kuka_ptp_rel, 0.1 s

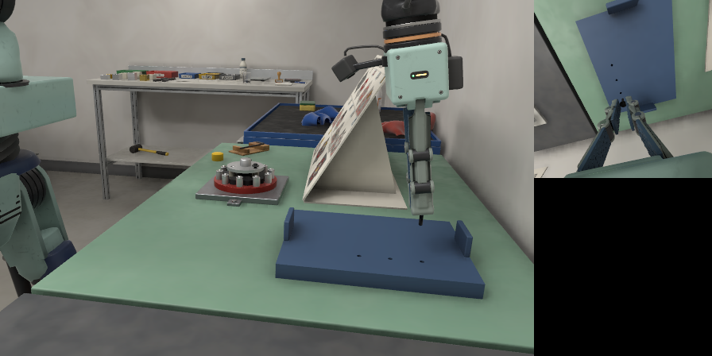R joints 7 63 -8 51 10 57 -14, 733 -123 958, 16 0 -99, 3 100 0, 14. Torso joints 437. Base. Camera 623 -681 1137, -14 95 -29, 99 15 2

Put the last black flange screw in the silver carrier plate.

PTP_REL {A1 -0.90, A2 -3.72, A3 0.68, A4 6.84, A5 -0.24, A6 -3.24, A7 -1.61}
GRIP(10.6)
